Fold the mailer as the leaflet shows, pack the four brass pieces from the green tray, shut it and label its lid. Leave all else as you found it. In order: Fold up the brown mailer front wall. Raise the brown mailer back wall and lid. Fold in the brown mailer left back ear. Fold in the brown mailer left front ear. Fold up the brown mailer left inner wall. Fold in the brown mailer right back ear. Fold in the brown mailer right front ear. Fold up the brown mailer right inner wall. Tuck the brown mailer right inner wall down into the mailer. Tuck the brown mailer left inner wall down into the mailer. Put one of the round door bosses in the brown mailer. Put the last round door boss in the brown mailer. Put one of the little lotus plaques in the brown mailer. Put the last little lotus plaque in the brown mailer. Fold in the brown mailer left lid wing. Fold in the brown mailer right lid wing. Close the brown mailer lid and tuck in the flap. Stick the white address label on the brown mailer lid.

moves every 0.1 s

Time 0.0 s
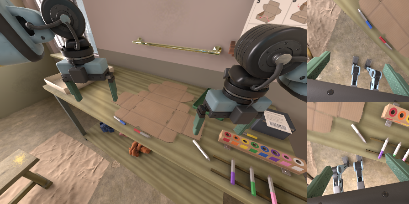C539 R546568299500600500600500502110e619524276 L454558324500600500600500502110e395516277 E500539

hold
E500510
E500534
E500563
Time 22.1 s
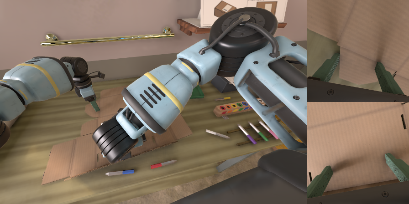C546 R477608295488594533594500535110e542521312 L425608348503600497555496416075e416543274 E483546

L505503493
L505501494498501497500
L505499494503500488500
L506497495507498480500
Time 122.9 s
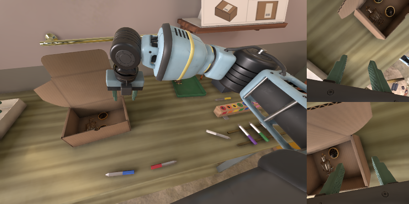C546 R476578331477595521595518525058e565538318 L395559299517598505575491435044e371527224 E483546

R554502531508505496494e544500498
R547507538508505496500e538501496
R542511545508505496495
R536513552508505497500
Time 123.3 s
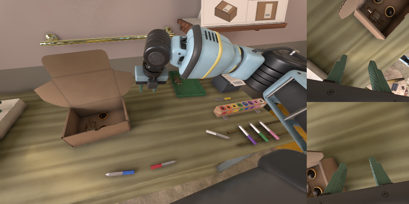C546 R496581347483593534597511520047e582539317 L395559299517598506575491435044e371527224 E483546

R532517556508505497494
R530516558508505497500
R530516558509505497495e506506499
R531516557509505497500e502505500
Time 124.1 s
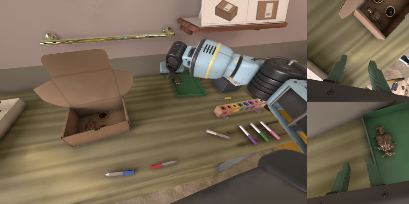C546 R523594394496584555600500507032e587546316 L395558299517598505575491435044e371527224 E483546

R536511533504501499496
R538510529503501500500
R536510525502500500500
R523506516
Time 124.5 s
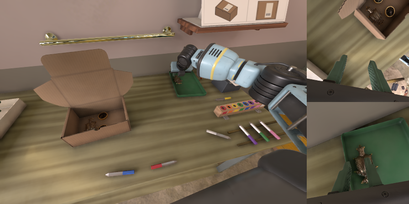C546 R538598407497581558600499506028e589549315 L395558299517598505575491435044e371527224 E483546

R507502505501500500500e501498500
hold
R499499500
R499502501
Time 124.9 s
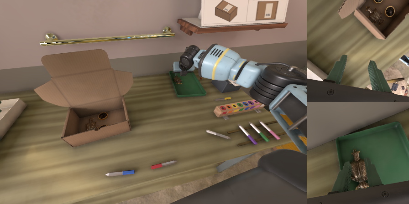C546 R540599409497581559600499506028e590549315 L395559299517598505575491435044e371527224 E483546

R498505509499499500500
R497507516498498500500
R497509517498498500500
R497510514498499500500
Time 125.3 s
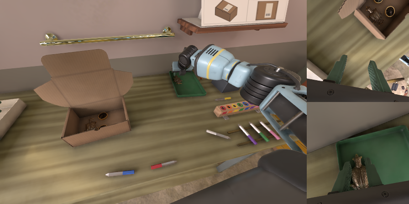C546 R539602414495582557600500509028e582551317 L395559299517598505575491435044e371527224 E483546

R498510509498500500500
R499510504497500500500
R501507493493500499500
R501503483489500499500
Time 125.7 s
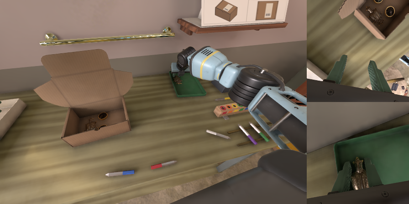C546 R538606415496585552600499509028e575552318 L395559299517598505575491435044e371527224 E483546

R502500476486500499500
R503501474485500499500
R503502474486500499500
R502502474487500499500
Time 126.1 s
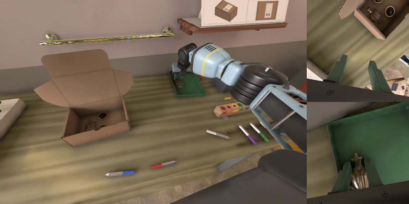C546 R540606405498594534600499509028e577551318 L395559299517598505575491435044e371527224 E483546

R502502475488500499500
R502502476489500499500e505495501
R503502477489500500500
R502501480490500500516
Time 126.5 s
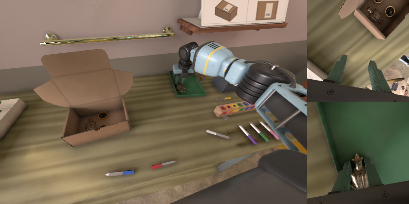C546 R541607394499598518600499509028e580549317 L395559299517598505575491435044e371527224 E483546

R501501488
R500501497498501500529
hold
R500500501499500500500
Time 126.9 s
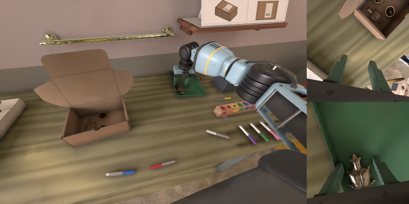C546 R541607391499599513600500509060e580549317 L395559299517598505575491435044e371527224 E483546

R500500494497500499500
R501500487494500499500
R501501483492500500500
R502501484492500500500
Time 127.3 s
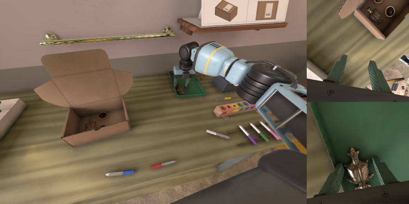C546 R542607387500600505600500509060e580549317 L395559299517598505575491435044e371527224 E483546

R501501490495500500500
hold
hold
hold
R498502501
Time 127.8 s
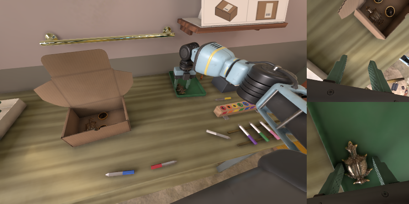C546 R542607384500600501600500509060e581550317 L395559299517598505575491435044e371527224 E483546

R497505502
R498504501500501499500
hold
R500504500
